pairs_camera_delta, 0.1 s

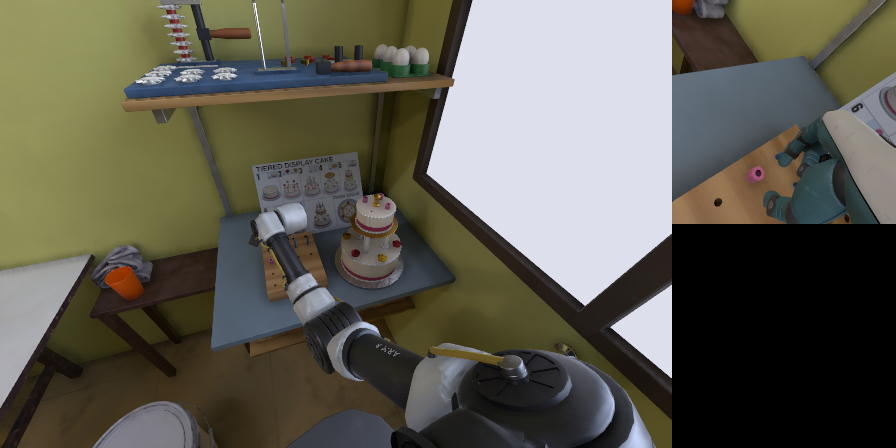R -206 91 816, -2 76 65, -71 -47 52, 16, tips 15 25 124, 15 69 125, 6 44 74, -10 41 66, -21 40 59. Base. Head -32 40. Camera 699, 0 -76 -65

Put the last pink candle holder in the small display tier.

position x=-13 y=+12 z=+7 rotation rx=+0.0 ry=-1.2 rz=-1.1 grip=+1 thumb thumb_x=+0 thumb_y=+0 thumb_z=+0 index index_x=+0 index_y=+0 index_z=+0 middle middle_x=+0 middle_y=+0 middle_z=+0 ring ring_x=+0 ring_y=+0 ring_z=+0 little little_x=+0 little_y=+0 little_z=+0
